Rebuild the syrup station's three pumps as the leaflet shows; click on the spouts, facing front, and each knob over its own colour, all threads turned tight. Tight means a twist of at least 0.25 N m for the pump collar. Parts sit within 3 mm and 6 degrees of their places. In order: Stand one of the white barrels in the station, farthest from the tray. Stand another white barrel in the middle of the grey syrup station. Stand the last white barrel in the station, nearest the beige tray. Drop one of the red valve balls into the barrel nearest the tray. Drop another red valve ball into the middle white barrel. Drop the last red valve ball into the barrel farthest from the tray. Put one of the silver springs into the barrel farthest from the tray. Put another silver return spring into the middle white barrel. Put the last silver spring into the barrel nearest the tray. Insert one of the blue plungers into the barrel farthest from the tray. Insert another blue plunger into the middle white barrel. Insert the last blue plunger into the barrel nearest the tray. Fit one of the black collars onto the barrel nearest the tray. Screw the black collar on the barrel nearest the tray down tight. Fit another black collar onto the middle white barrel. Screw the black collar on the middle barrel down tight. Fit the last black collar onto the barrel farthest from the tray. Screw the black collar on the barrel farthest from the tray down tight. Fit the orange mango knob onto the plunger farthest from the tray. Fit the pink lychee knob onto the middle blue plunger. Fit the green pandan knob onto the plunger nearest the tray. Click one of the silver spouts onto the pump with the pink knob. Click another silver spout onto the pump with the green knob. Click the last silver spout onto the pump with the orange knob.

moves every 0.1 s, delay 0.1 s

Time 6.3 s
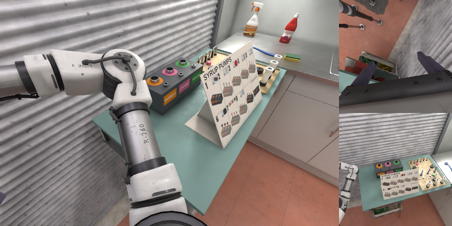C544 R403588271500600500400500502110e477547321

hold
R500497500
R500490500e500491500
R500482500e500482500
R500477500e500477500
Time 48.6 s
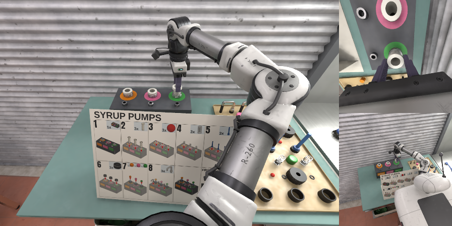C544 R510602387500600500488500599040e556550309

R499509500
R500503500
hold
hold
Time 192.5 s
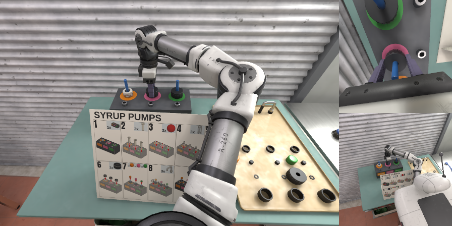C544 R483607387500600500489500401051e542552318

R500500500501536500500
hold
hold
hold
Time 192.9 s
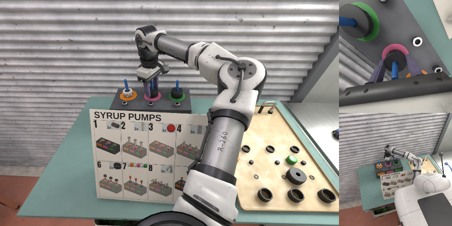C544 R483607387500600500450500414051e541549318

R500500499501500500510
R500500499501500500509
hold
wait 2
R500500501
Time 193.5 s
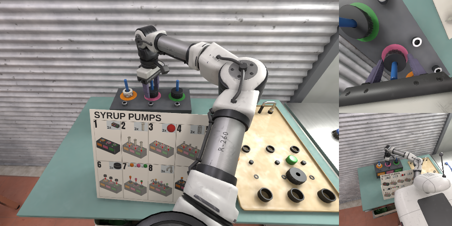C544 R483607387500600500450500414061e541549317

R500500501500489500500
R500500500500468500500
R500500500500453500500
R500500500500447500500
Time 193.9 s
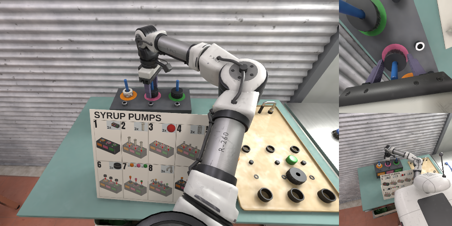C544 R483607387500600501476500403060e542550318

R500500500500447500500
R500500500500446500500
R500500500500446499500
R500500500500447499500
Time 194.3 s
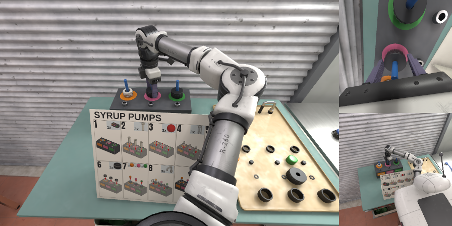C544 R483607387500600500549500413060e543554318

R500500500500447500500
R500501500500447500500
R501500500500446500500
R500500500500446500500
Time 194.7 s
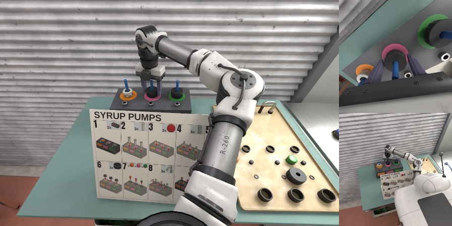C544 R483607387500600500595500470060e543557319

R500500500500447500500
R500500500500447500500
R500500500500446500500
R500500500500446500500
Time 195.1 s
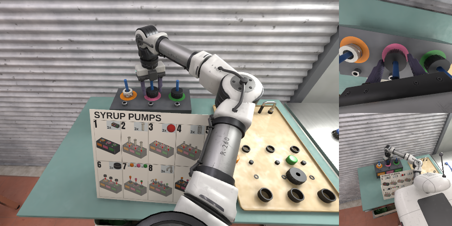C544 R483607387500600500590500544060e543559320

R500500500500447500500
R500500500500447500500
R500500500500447500500
R500500500500446500500
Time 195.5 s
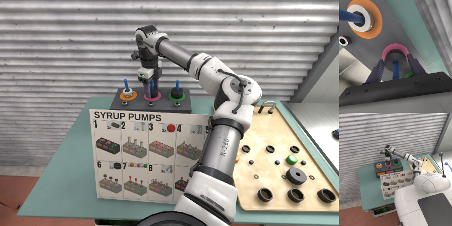C544 R483607387500600500535500594060e543561320

R500500500500446500500
R500500500500446500500
R500500500500458500500
R500500500500478500500
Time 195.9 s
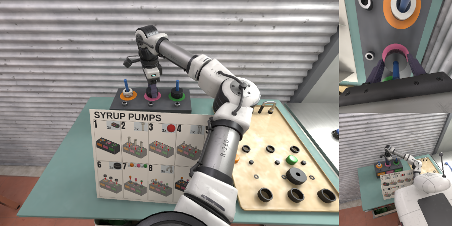C544 R483607387500600500461500592060e543563321

hold
hold
R500500500500501500460
R500500500500500500460
R500500500500500500460
